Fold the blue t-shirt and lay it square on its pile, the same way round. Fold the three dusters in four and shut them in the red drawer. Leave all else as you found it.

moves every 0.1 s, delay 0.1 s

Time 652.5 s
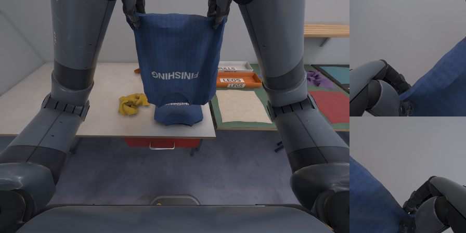C552 R527526353500593537487464592006t516536623i524557625m506560625r487548619e582563306 L475526353500593536485536408003t514461622i524442625m506441625r487447622e421564306 E500552

R503502486497500500500m500486494e520485493 L502502487496501500500e483488495
R502503486497500500500r500499500e518486493 L502503487496500500500e485488495
R501503486496500500500e515488493 L501503487497500500500e488490496
R502504486496500500500e514489493 L501504486496500500500e487490495
R502505485496500500500r500498499e514491492 L502506485496500500500e488489495
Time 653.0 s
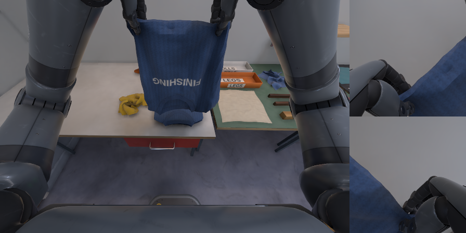C552 R528527345500595530488470595006t516536623i524557625m506559625r487547619e591556302 L476527346500595531484530406003t514461622i524442625m506441625r487447622e413558304 E500552

R502506485496500500500e513492492 L502506485496500500500e487490494
R502507485496499500500e511493492 L501507485496500500500e488491494
R501508485496499500500r500499500e511495492 L501508485496500500500e489492494
R501508487496500500500e512494491 L501508487496500500500e489493494
R501508489496500500500e512492490 L501508489497500500500e488491493
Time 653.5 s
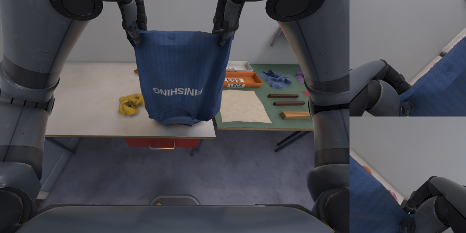C552 R529532337500597523488477597006t516536623i524557625m506559625r487547619e600552297 L477532337500597523484523404003t514461622i524442625m506441625r487447622e405552300 E500552

R501509491496500500500r500498499e511494491 L501509491497500500500e491494494
R501510493496500500500e509496492 L501509493496500500500e494496496
R501510495e508498492 L501510495e491497494
R501510497t506538481e509499492 L500510497e491498493
R500510497e509499491 L500510497e491499493
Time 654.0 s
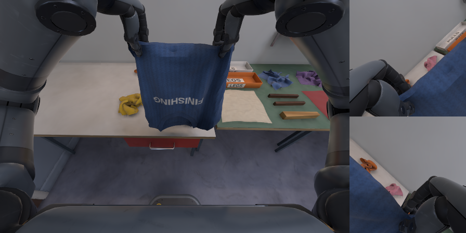C552 R529537332500598518488482598006t516535623i524557625m506559625r487546619e605550292 L477537333500598518484518403003t514461622i524442625m506441625r487447622e400550297 E500552

R500511497e509499491 L500511497e491498493
R500511498e509499490 L501511498e492498493
R500511499e508499491 L500511499e492499493
R500507500e505499495 L500507500
hold
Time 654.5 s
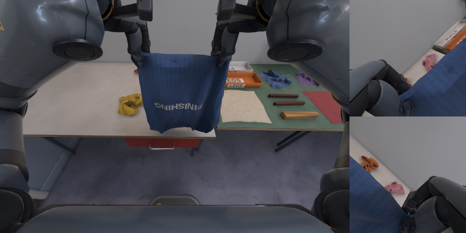C552 R529543332500598518488483598006t516535623i524557625m506559625r487546619e609549288 L477543332501598518484517403003t514461622i524442625m506441625r487447622e396550294 E500552

hold
L500500499
hold
hold
R500499499
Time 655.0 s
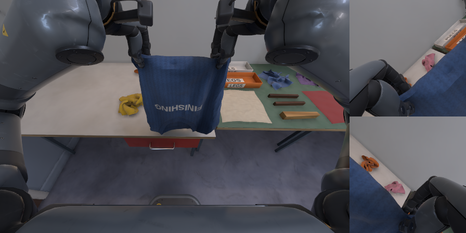C552 R529543332500598518488483598006t516535623i524557625m506559625r487546619e609549288 L477544332501598518484517403003t514461622i524442625m506441625r487447622e396550293 E500552

R500499498
hold
hold
hold
hold
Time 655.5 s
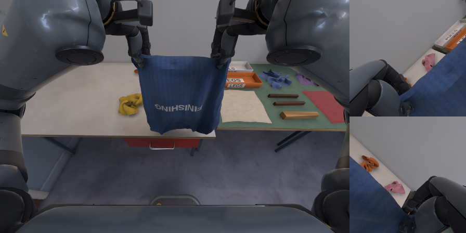C552 R529543331500598518488483598006t516535623i524557625m506559625r487546619e609549288 L477544332501598518484517403003t514461622i524442625m506441625r487447622e396550293 E500552

hold
hold
hold
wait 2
R500503505e504495495 L499503505e495496495
R499507510e507491491 L499507510501500500500e489491491
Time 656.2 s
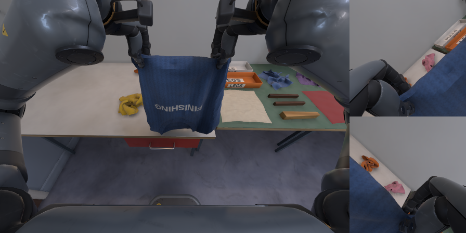C552 R529544332500598518488483598006t516535623i524557625m506559625r487546619e610548287 L477544333501598518484517403003t514461622i524442625m506441625r487447622e395549293 E500552

R499509512501499500500e505496493 L499509513e492496493
R499510512502499500500 L499510513501500500500e495503497
R500512513502500500500 L500512513502500500500
R500513514502500500500 L500513514502500500500
R500515514502500500500 L500514514502500500500
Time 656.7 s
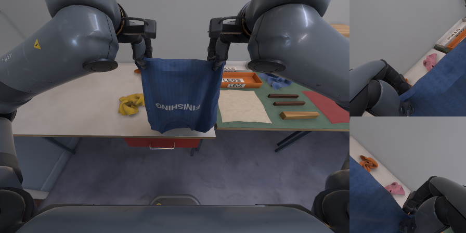C552 R529549338500598520488480597006t516536623i524557625m506559625r487546619e611549285 L477550340500598520484520403003t514461622i524442625m506441625r487447622e393549290 E500552

R500515514503500500500i498475488 L500516514503500500500
R500516514e498514501 L500516514
R500516514502500500500e499515501 L499515514502500499500e501516499
R501516515503500500500 L500516515503500499500
R501515516 L500516516503500500500
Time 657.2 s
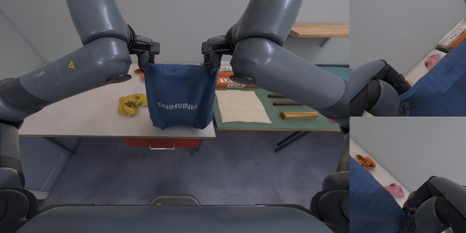C552 R529558346500597524488476596006t516536623i524557625m506559625r487546619e611555285 L477558348501597524484524404003t514461622i524442625m506441625r487447622e392555289 E500552

R500514516503500500500 L500514516503500500500
R500515516 L500514516
R500515517503500500500 L500515517502500500500
R501515518 L500515517503500500500
R501515517502500500500 L500515517503500500500
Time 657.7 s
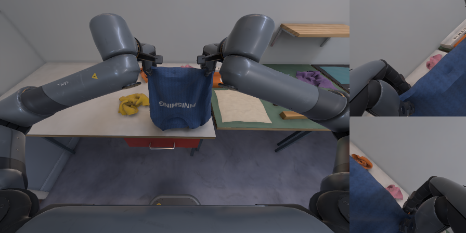C552 R529566357500596528488472595006t516536623i524557626m506559625r487546619e610560285 L477567358501596529484528405003t514461622i524442625m506441625r487447622e393561289 E500552

R501514517503499500500 L501514517503500500500
R500514517503499500500 L501514517
R500515517503500500500m500486493 L500514517502500499500
R501515517503500500500 L500514517503500499500
R501515516502500500500 L500514517503500500500
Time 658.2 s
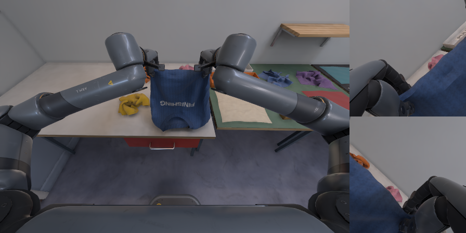C552 R529574365500595532488468594006t516536623i524557626m506559625r487546619e609564285 L477574366501595532484532407003t514461622i524442625m506441625r487447622e394564289 E500552

R501513515 L500514516
R501513515501500500500 L501514516
R500513516 L501514515
R500514516 L500513515
R501513515 L500513515
